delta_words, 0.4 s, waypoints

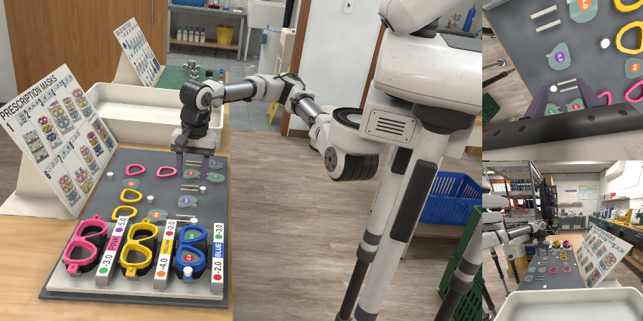R -73 541 932, 0 100 0, -100 0 5, 56. Base. Camera 619, 5 46 89, 99 -11 0

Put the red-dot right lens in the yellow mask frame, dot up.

R left 7 down 25 away 97 cw 1 B500500500
